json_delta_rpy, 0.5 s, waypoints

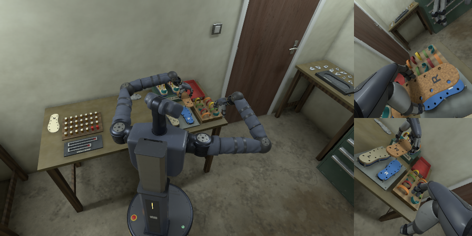R 461 -331 170, 0 0 -100, 82 57 0, 82, tips 15 -2 124, 24 95 125, 6 95 125, -10 41 66, -21 39 59. L 582 -76 161, 1 0 -100, -55 83 -1, 65, tips 15 -5 125, 24 -84 125, 6 -87 125, -10 -43 56, -22 -42 51. Base. Camera -649 -174 1143, 71 9 -70, 16 -99 4

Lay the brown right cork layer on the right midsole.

{"right": {"position": {"x": 0.1, "y": 0.1, "z": -0.4}, "rotation": {"roll": 0.0, "pitch": 0.0, "yaw": 0.1}, "grip": 0.85, "thumb": {"thumb_x": 0.1, "thumb_y": 0.1, "thumb_z": 0.0}, "index": {"index_x": -0.1, "index_y": -0.4, "index_z": -0.1}, "middle": {"middle_x": -0.1, "middle_y": 0.5, "middle_z": -0.1}, "ring": {"ring_x": -0.1, "ring_y": -0.1, "ring_z": 0.0}, "little": {"little_x": -0.2, "little_y": 0.3, "little_z": -0.3}}, "left": {"position": {"x": -3.5, "y": -17.9, "z": -100.6}, "rotation": {"roll": -0.1, "pitch": -0.1, "yaw": 0.0}, "grip": 0.52, "thumb": {"thumb_x": 0.0, "thumb_y": -11.8, "thumb_z": 0.0}, "index": {"index_x": -0.9, "index_y": 5.3, "index_z": -0.4}, "middle": {"middle_x": -0.1, "middle_y": 6.4, "middle_z": -0.8}, "ring": {"ring_x": -0.5, "ring_y": 0.5, "ring_z": 0.4}, "little": {"little_x": 0.7, "little_y": 0.9, "little_z": 0.8}}}
